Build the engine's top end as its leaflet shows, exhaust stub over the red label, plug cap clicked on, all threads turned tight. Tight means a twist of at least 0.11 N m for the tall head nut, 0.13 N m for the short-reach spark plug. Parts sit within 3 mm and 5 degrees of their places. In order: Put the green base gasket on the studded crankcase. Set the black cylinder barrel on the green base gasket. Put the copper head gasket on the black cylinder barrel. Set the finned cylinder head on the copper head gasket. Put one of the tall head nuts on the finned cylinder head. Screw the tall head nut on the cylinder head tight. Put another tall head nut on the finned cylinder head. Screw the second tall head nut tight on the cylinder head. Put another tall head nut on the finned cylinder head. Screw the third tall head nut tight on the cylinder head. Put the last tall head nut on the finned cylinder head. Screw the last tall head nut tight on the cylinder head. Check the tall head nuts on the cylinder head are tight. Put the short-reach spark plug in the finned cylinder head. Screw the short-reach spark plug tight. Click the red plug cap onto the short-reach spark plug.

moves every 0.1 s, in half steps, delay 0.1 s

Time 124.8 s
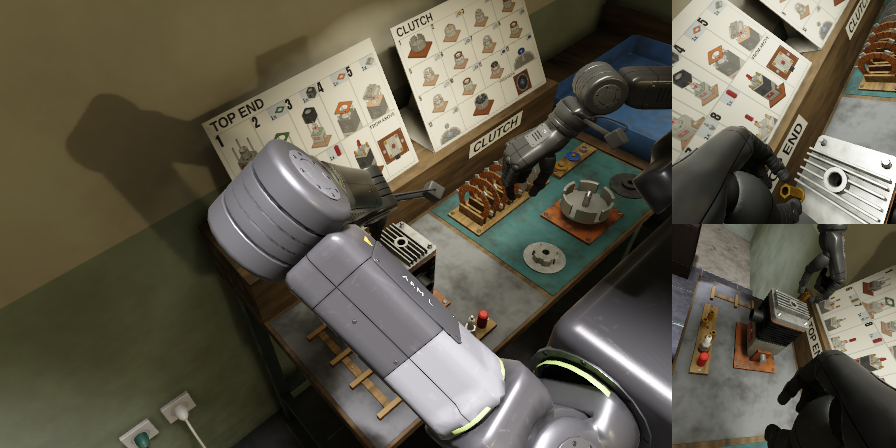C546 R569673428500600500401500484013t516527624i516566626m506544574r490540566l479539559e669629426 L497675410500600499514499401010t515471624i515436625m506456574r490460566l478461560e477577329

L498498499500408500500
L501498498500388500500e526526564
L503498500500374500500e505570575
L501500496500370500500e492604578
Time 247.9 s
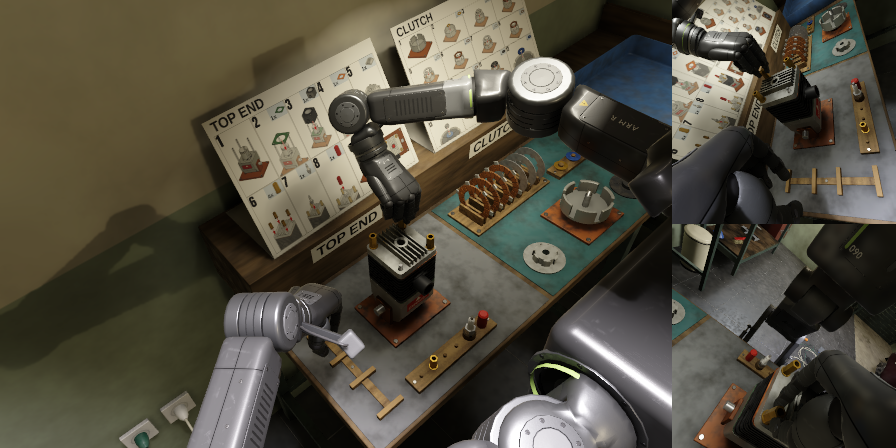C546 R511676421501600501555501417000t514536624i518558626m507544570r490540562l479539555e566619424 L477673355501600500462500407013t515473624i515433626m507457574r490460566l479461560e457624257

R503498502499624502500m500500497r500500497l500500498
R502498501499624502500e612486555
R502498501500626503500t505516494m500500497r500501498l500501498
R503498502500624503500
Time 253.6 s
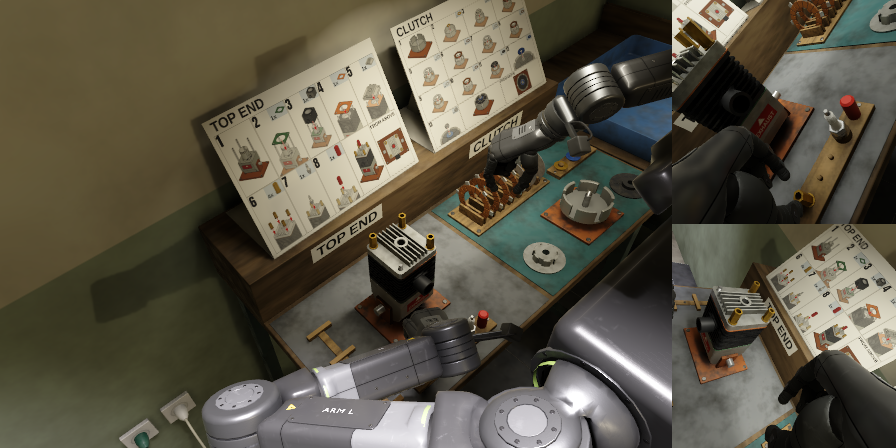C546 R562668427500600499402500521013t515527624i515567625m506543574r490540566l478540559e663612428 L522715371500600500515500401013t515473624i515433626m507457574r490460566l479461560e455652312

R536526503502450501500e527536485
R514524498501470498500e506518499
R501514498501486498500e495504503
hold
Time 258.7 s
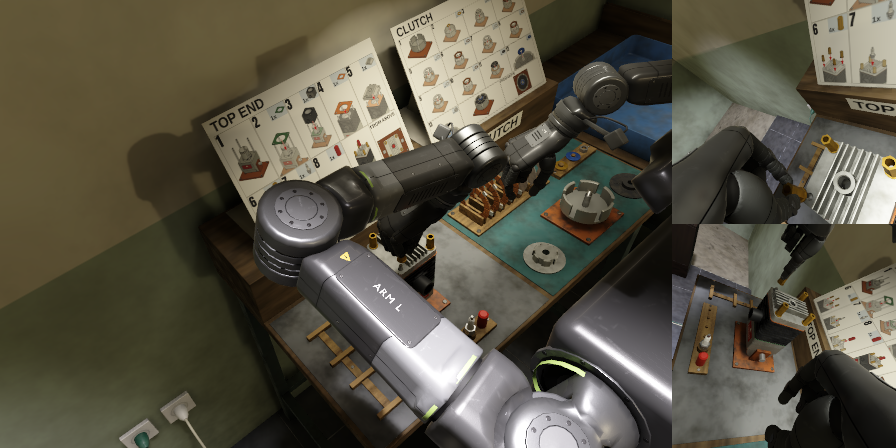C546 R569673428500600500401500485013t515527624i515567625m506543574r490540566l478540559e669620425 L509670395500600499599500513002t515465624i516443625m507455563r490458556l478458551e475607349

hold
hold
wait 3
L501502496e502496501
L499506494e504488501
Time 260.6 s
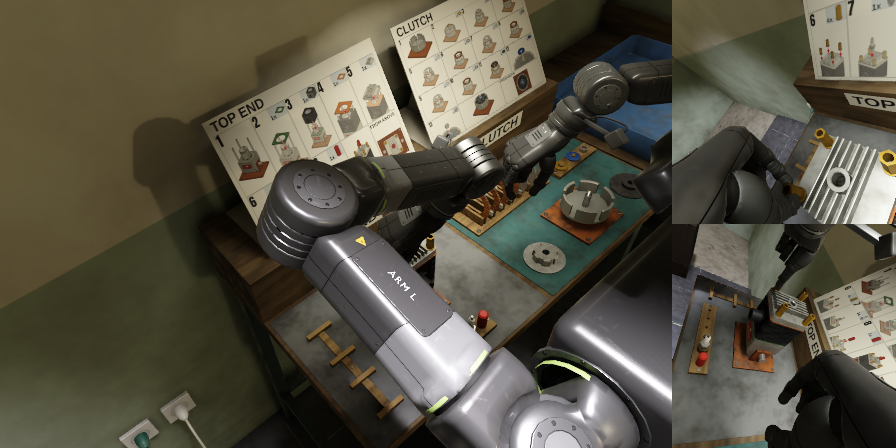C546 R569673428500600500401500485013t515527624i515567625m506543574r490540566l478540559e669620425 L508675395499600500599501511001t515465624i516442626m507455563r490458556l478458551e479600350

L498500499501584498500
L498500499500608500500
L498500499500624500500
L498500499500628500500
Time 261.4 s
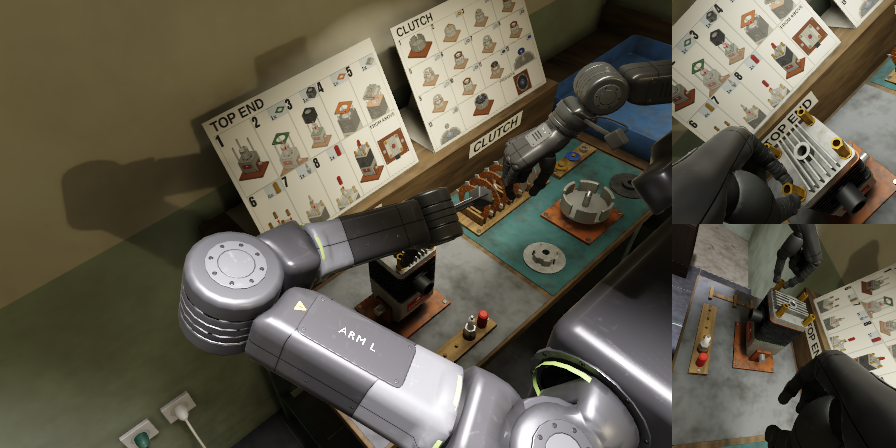C546 R569673428500600500401500485013t515527624i515567625m506543574r490540566l478540559e669620425 L508675395499600499536500407001t516465624i516442626m507455563r490458556l478458551e459602323

L500500497501592498500e484504452
L500500497498584499500
L500500497498576499500
L500500500500570500500e488538496
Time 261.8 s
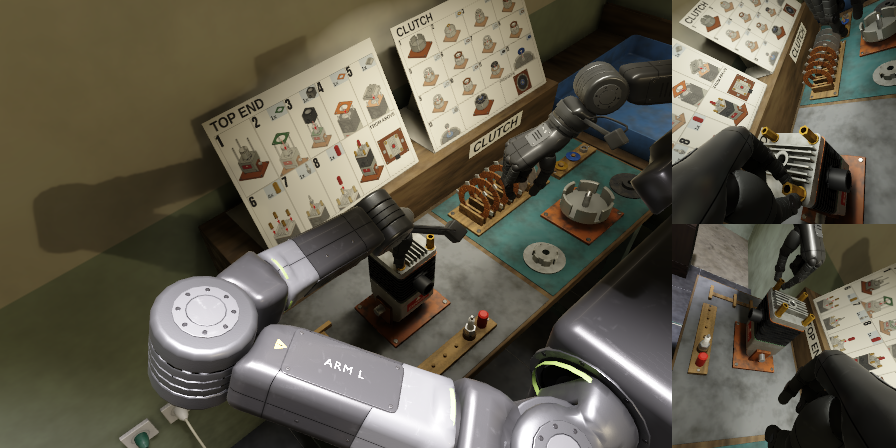C546 R569673428500600500401500485013t515527624i515567625m506543574r490540566l478540559e670620425 L508675395499600500473500404001t516465624i516442626m507455563r490458556l478458551e455602313

L500500497501574498500
L500500497501578498500
L500500497498582499500
L501500498500594500500e504556546
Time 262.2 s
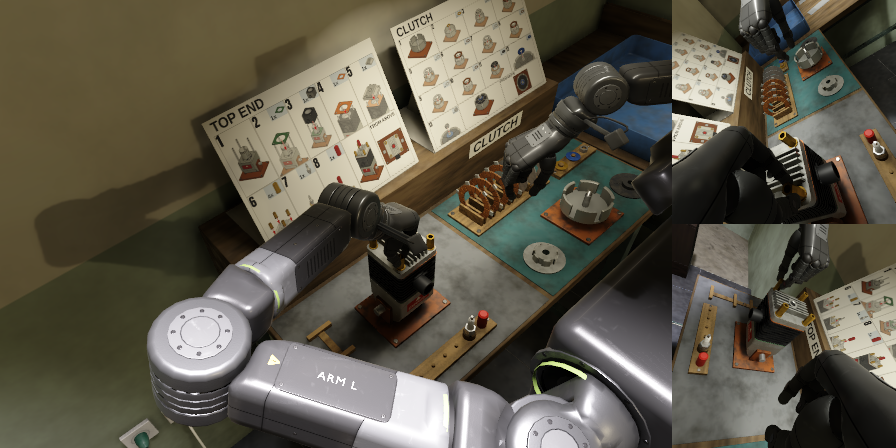C546 R569673428500600500401500485013t515527624i515567625m506543574r490540566l478540559e669620425 L508675395500600500433500426001t516465624i516442626m507455563r490458556l478458551e453611313

L501500498500610500500
L500500497500622500500e529540586
L500500497500630500500
L500500497500630500500e554514603
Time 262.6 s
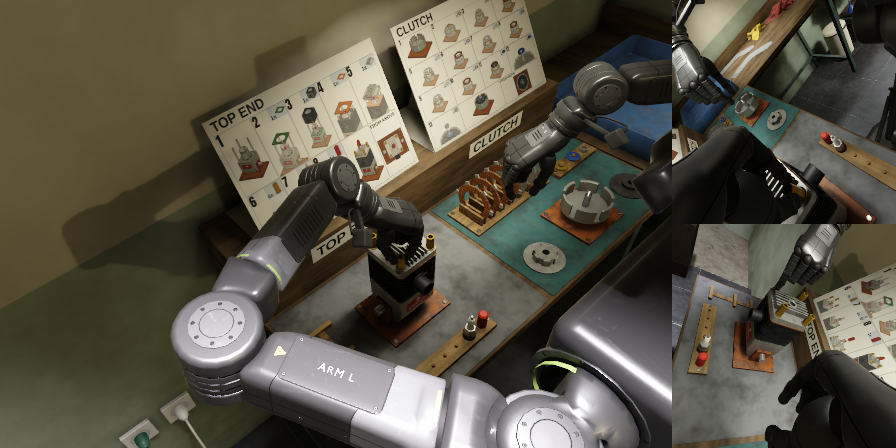C546 R569673428500600500401500485013t515527624i515567625m506543574r490540566l478540559e669620425 L509675395500600500401500485001t516465624i516442626m507455563r490458556l478458551e455621324

L501500496500630500500
L501500496500630503500t500486495r500499500e567496596
L501500496500630503500e567492583
L500500497500628503500e569460571
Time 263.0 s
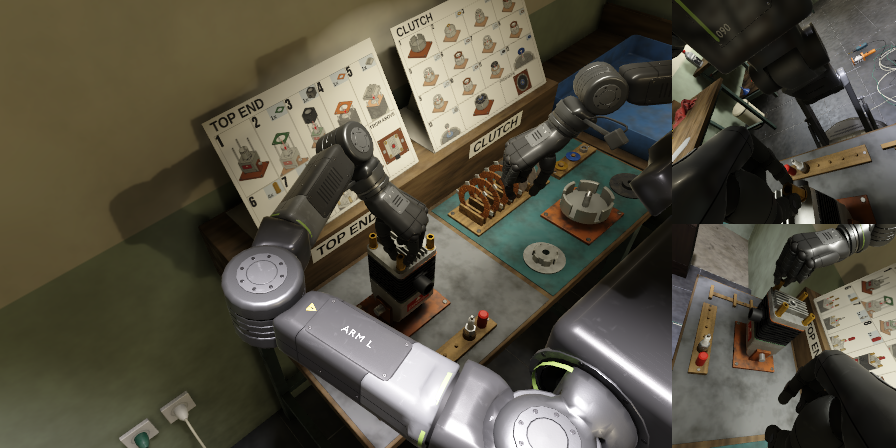C546 R569673428500600500401500485013t515527624i515567625m506543574r490540566l478540559e669620425 L509675395501600500423501563001t516465624i516443626m507455563r490458556l478458551e465624342

L500500497500630503500e567444560
L498500496500616503500e554448542
L498500496500592503500e540456526
L497500498500560503500e526464513
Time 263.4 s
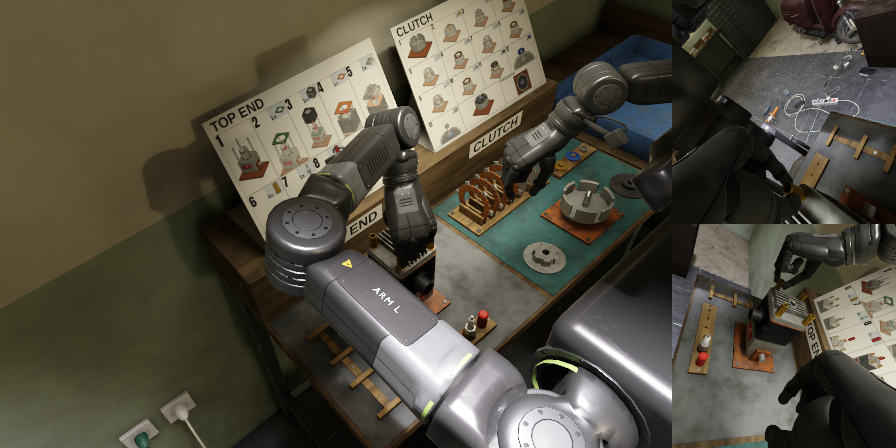C546 R569673428500600500401500485013t515527624i515567625m506543574r490540566l478540559e669620425 L509675395501600500493500600001t517465624i516443626m507455563r490457556l478458551e477616353

L498500499500532503500
Lt499486495
L498500499502502501500
hold
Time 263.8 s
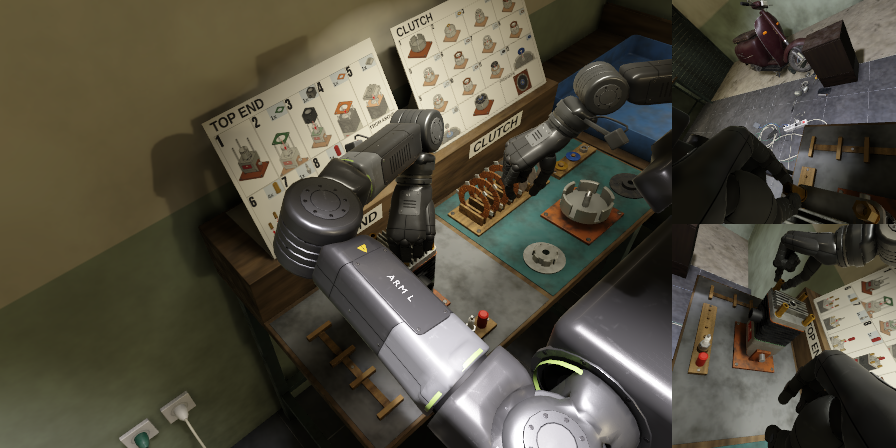C546 R569673428500600500401500485013t515527624i515567625m506543574r490540566l478540559e669620425 L509675395500600499520501598001t516465624i516442626m507455563r490457556l478458551e480611355

Lt499490497i502511496
L500500497502498501500t500497499i501504499
L500500497502492501500t500501500i500499500
L500500497500480500500
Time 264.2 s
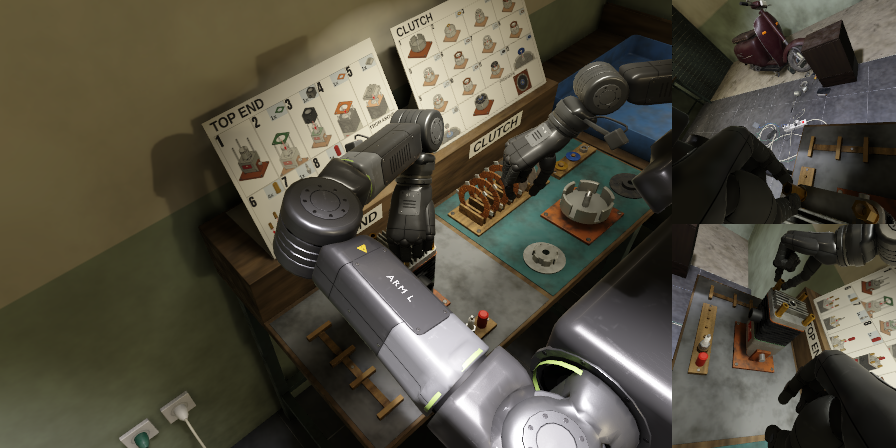C546 R569673428500600500401500485013t515527624i515567625m506543574r490540566l478540559e669620425 L509675395500600499520501598002t516465624i516442626m507455563r490457556l478458551e480611355

L500500497500460500500t500502500i499498500
L498498499500426500500t500502500i499498500e481506485
L500498500502394501500t500504500i499496500
L500496500503374500500t501502500i500497499e450502453
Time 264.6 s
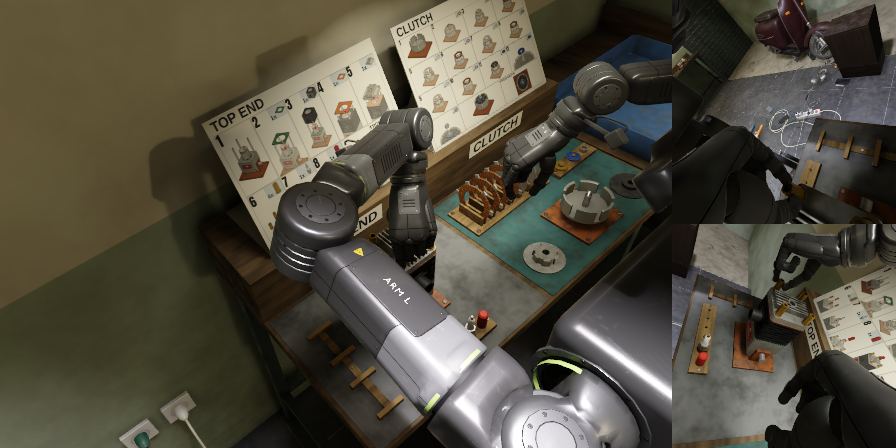C546 R569673428500600500401500485013t515527624i515567625m506543574r490540566l478540559e669620425 L509675395500600499496501600006t516468624i515439626m507455563r490457556l478458551e478613354

L501498498501368498500
L498496499501368498500t500501500i500498500m500499503r500500503l500501501e435494424
L501496498500366497500t499501500i500499500m500500505r500500504l501502505
L500496500501368498500m500503506r500501503l500502504e440478405
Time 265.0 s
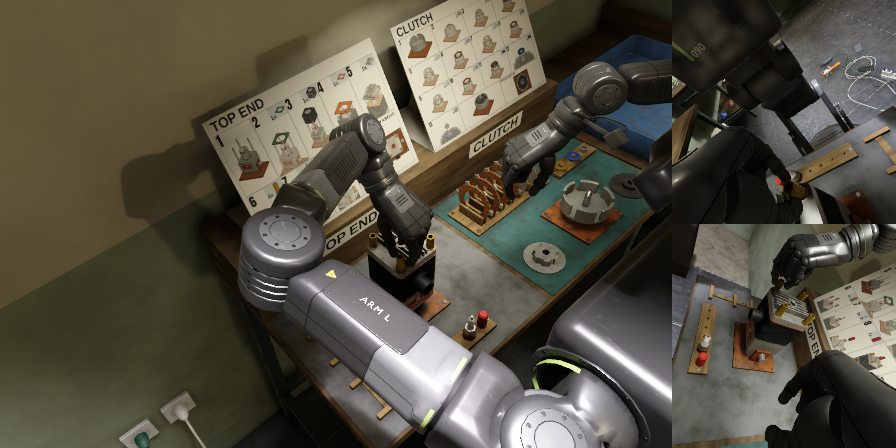C546 R569673428500600500401500485013t515527624i515567625m506543574r490540566l478540559e669620425 L509675396500600500423500564009t516470624i515436625m507455564r490457557l478458551e468613344

L500496500501368498500m499502506r500502506l501501506
L498496499500368500500m499499504e462452402
L498496499501370498500m499499504r500500503l501501504e481432411
L500496497503376500500m500500502r500500502l500500502
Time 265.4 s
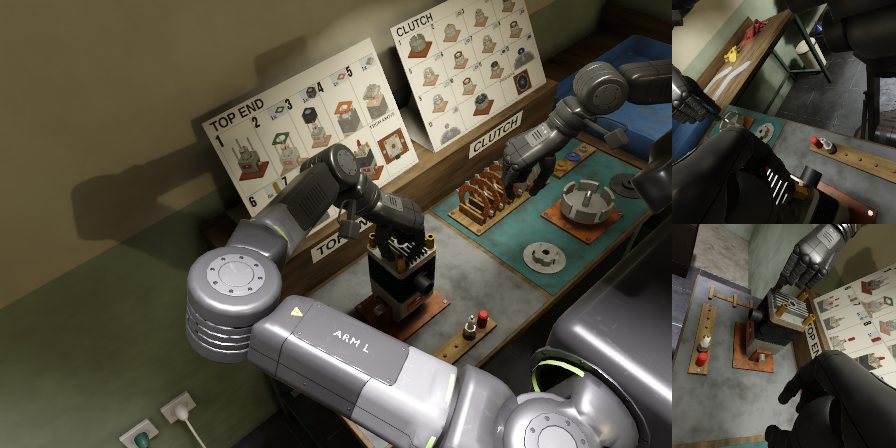C546 R569673428500600500401500485013t515527624i515567625m506543574r490540566l478540559e670620425 L509675396500600499401500483010t516470624i515435625m506457571r490459563l479460557e458608326

L502496497503386500500m500500502l500500501e544370466
L501498496501410498500
L500496497500442500500m500500501r500501501
L500498497500468500500t500499500
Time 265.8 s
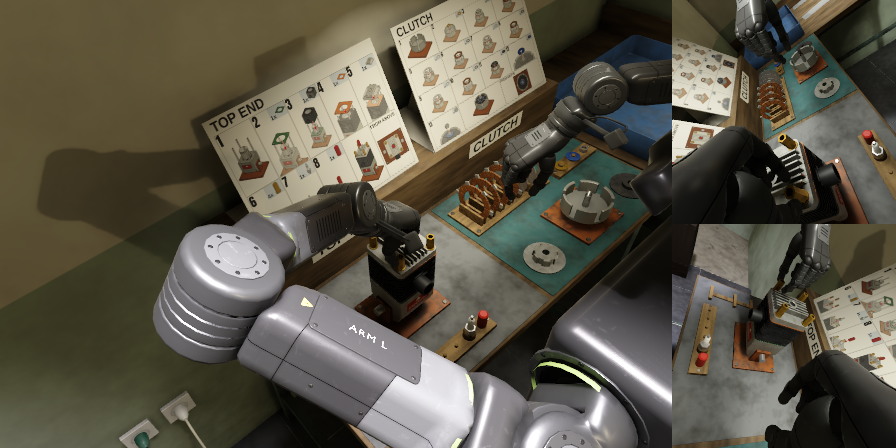C546 R569673428500600500401500485013t515527624i515567625m506543574r490540566l478540559e669620425 L509675396501600500439500421011t515471624i515435625m506456573r490459565l479461559e464587318

L498498499502478501500
L497498498502480501500
L497498498500482500500e537466514
L498498496500482500500t500498500e524480508
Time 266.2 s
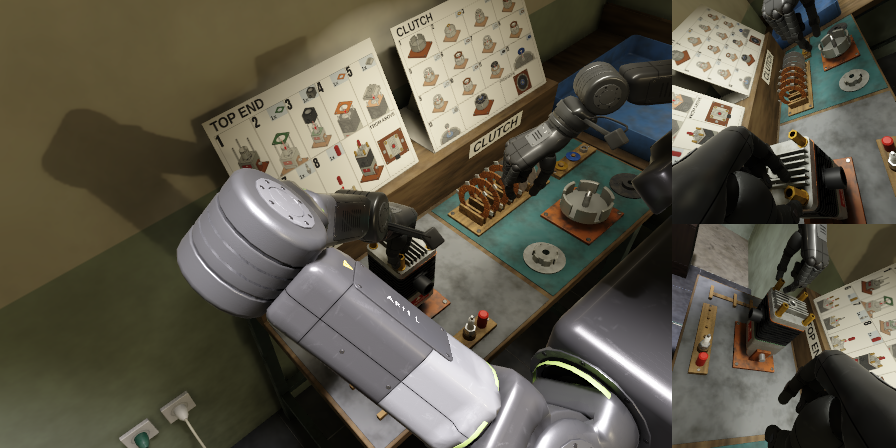C546 R569673428500600500401500485013t515527624i515567625m506543574r490540566l478540559e669620425 L509675396501600501455501411011t515472624i515435625m506456574r490460566l479461559e473576321

L500500497500480500500e512490504
L501498496500480500500e509492502
L500498497500480500500t501498500
L500498497500480500500
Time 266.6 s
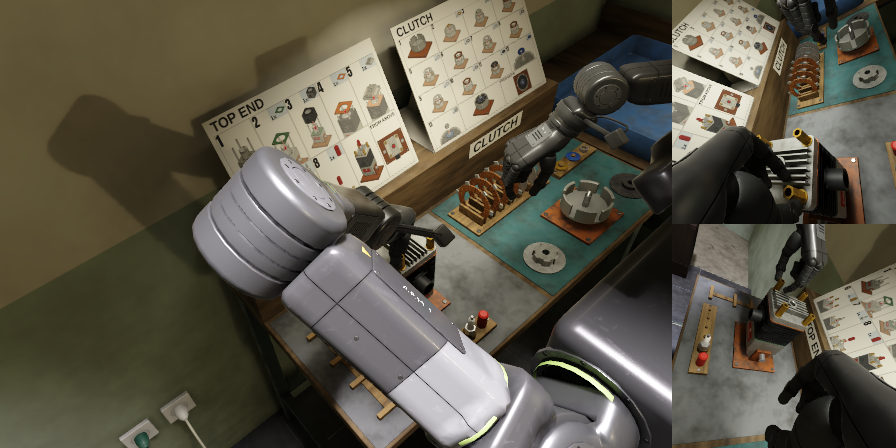C546 R569673428500600500401500485013t515527624i515567625m506543574r490540566l478540559e669620425 L509675396500600500466500406010t515471625i515435625m506456574r490460566l479461559e476573322

L498498499500480500500
L497498500500480500500
L498498499500466500500t500500499
L500500497500438500500e475534506
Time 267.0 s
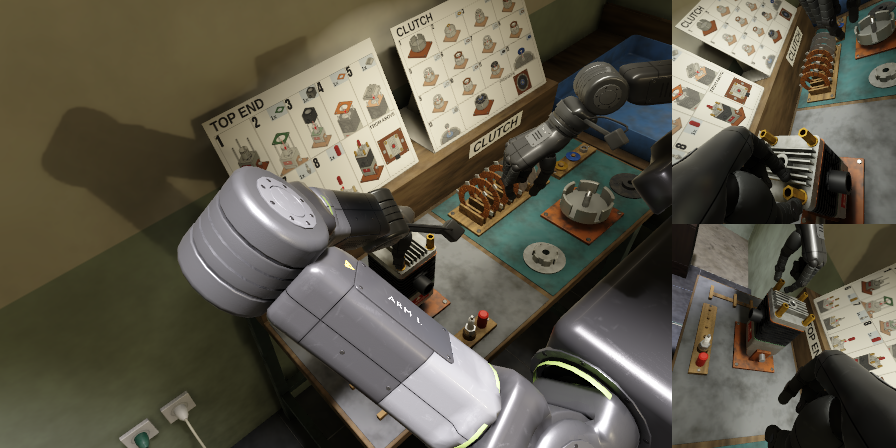C546 R569673428500600500401500485013t515527624i515567625m506543574r490540566l478540559e669620425 L509675396500600500478500402009t516470625i515435625m506456574r490460566l479461559e472577320

L498498496500412500500
L497498498500392500500e524506557
L498498499500378500500e554490580
L501498498500370500500e563498595
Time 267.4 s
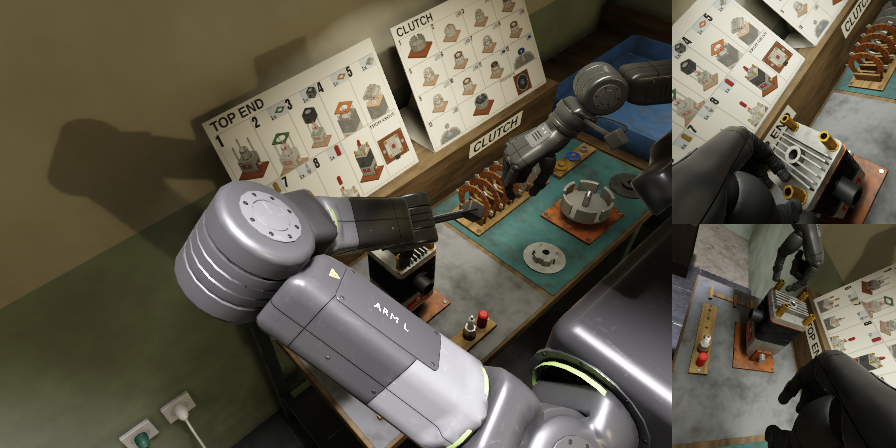C546 R569673428500600500401500485013t515527624i515567625m506543574r490540566l478540559e669620425 L508675396501600500528500404010t515471624i515435625m506456574r490460566l479461559e470582324

L501498498500368500500t500500501e537544595
L499500494499368502500e528562591
L497502490497366500500
L499502492497368500500
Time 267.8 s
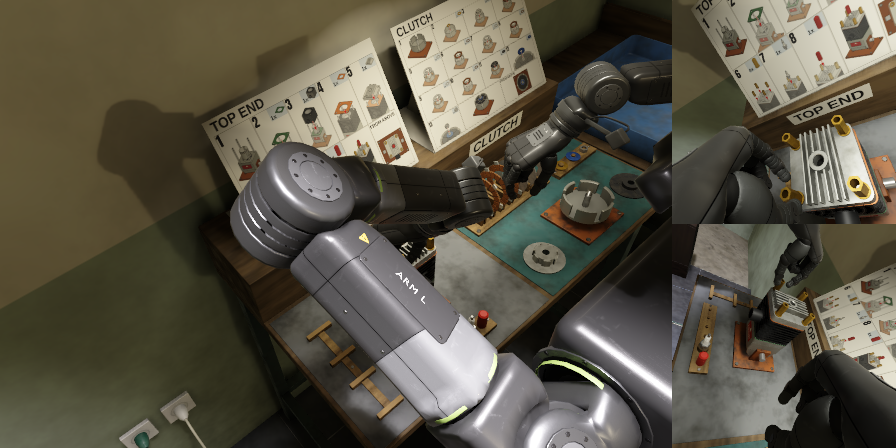C546 R570673428500600500401500485013t515527624i515567625m506543574r490540566l478540559e669620425 L508675396501600501590500457010t515471625i515435625m506456574r490460566l479461559e478587341

L502500494498370499500e556518562
L504500495498406499500
L502498497
L501500496498488499500
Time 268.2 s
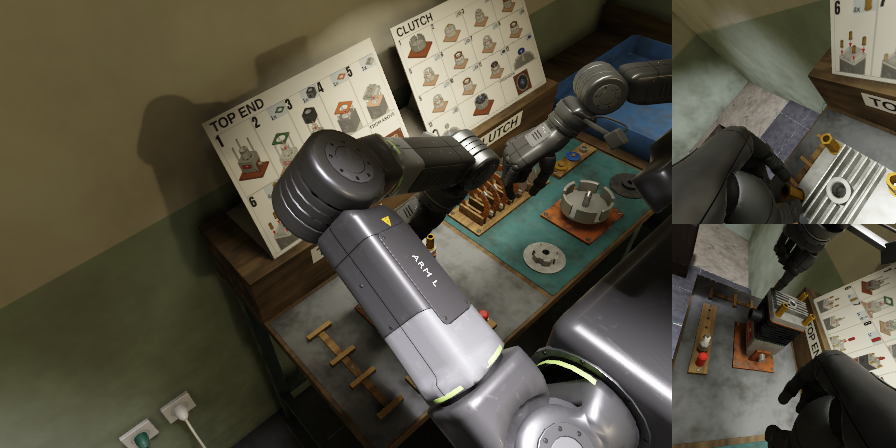C546 R569673428500600500401500485013t515527624i515567625m506543574r490540566l478540559e669620425 L508675395500600501594500535010t515471625i515435625m506456574r490460566l479461559e486592352

hold
L498498496500500500500
L500498497500502500500t500494499i500503500
L501496496500506500500i500504500
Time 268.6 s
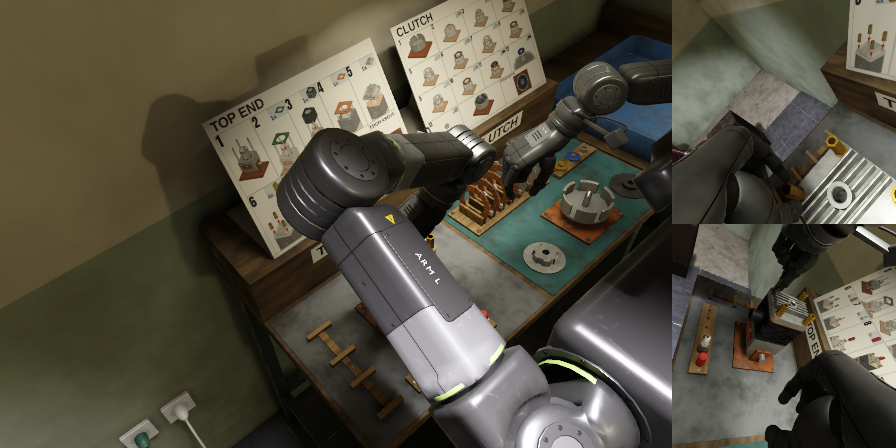C546 R569673428500600500401500485013t515527624i515567625m506543574r490540566l478540559e669620425 L508675395500600500592500540010t515471625i515435625m506456574r490460566l479461559e487592352

L501496496500510500500t500494499i500504500
L499496494502510501500t500496500i500504500
L498498496502510501500t500499500i500504500
L498498496500512500500i500501500
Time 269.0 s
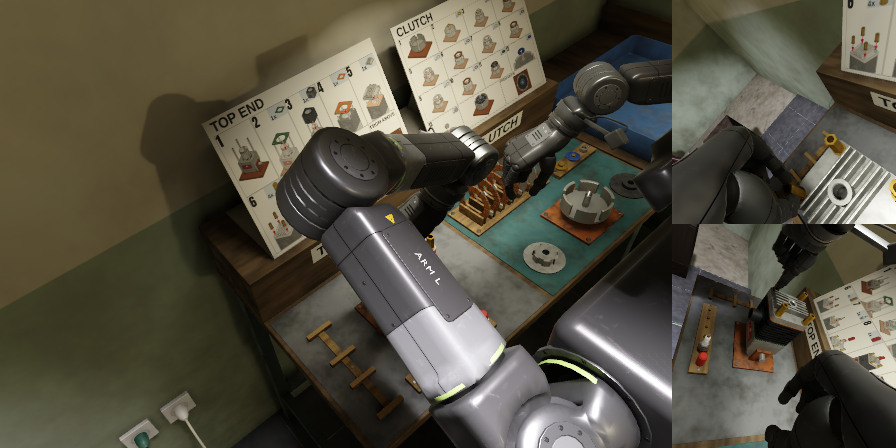C546 R569673428500600500401500485013t515527624i515567625m506543574r490540566l478540559e669620425 L509675395500600500594500535003t515465624i516439625m506456574r490460566l479461559e486592352

L498500496500520500500t500493498i501507498m500500499r500500499l500500499
L500500497500538500500t501486495i502512495m500500497r500500497l501500497e497486488
L500498497500560500500t502483494i503515494
L498498496500588500500t501484494m500500497r500500497l501499497
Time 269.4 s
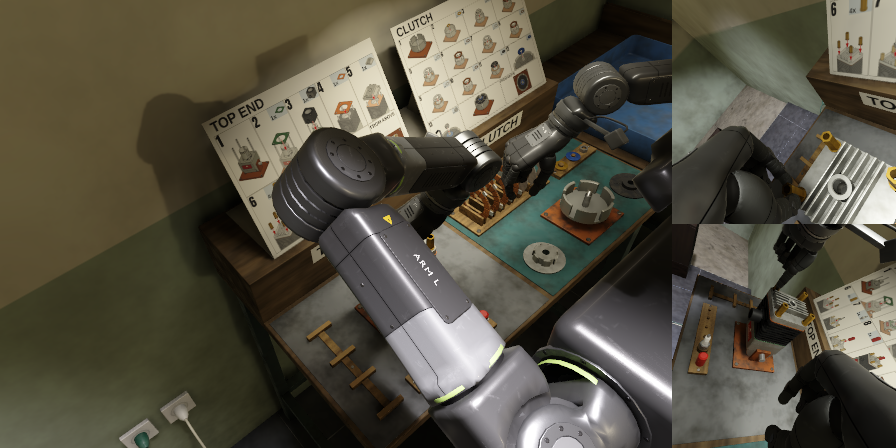C546 R569673428500600500401500485013t515527624i515567625m506543574r490540566l478540559e669620425 L509675395500600500597500522001t515465624i516441625m506456573r490460565l479461558e486590351

L498498496500610500500t501484494i503515494m500500497r500500497l501500498e435506447
L497498498501622498500m500500497r500500497l500500498
L497498498501622498500m500500497r500500497l500500498
L498498499501624498500e429508406
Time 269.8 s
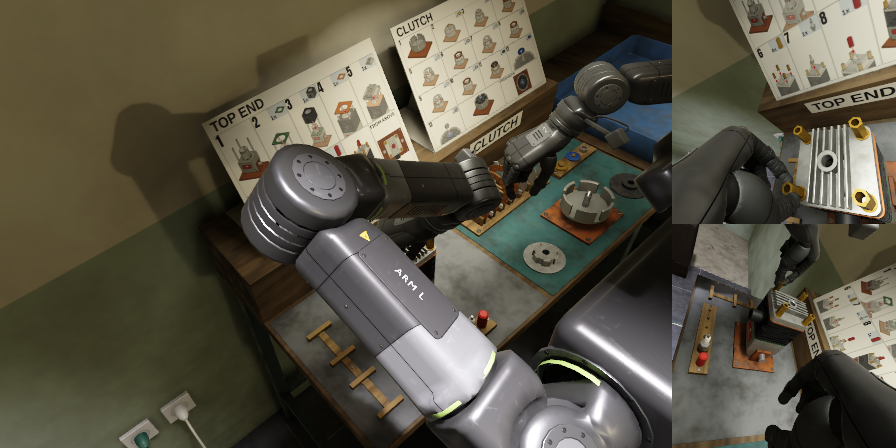C546 R569673428500600500401500485013t515527624i515567625m506543574r490540566l478540559e669620425 L509675395500600500591500459000t516464624i517442625m506456569r490460561l479460555e476590341

L500498497502622501500m500500497r500499497l500499498
L500498497502620501500
L500498497501612498500m500500497l500499498e453516415
L500498497500596497500r499499499
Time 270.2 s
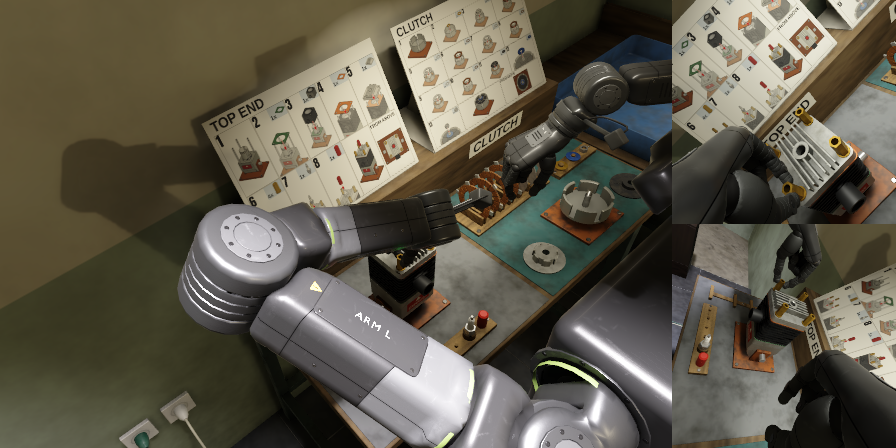C546 R569673428500600500401500485013t515527624i515567625m506543574r490540566l478540559e669620425 L508675395499600500535500406000t516464624i517441625m506456566r490459558l479459553e463593324

L500498497500582497500
L500498497500572500500t502485495m500499499r500499499l500499499
L498498499501566498500e491512483
L500498500501564498500e475548486
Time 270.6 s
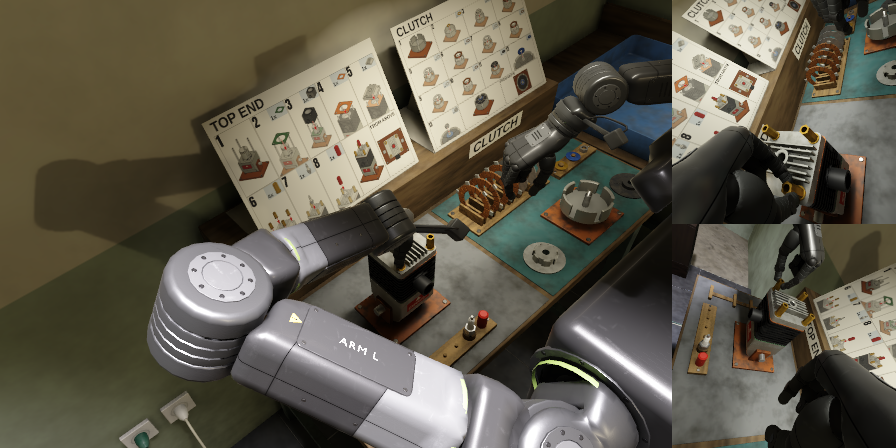C546 R569673428500600500401500485013t515527624i515567625m506543574r490540566l478540559e669620425 L508675395500600499478499403000t515463623i517441625m506456564r490458557l478459551e459593315

L500498500501562498500r499499499e464582487
L498496499500564500500e465600496
L498498499500574500500e473616509
L500498497500588500500e485620526
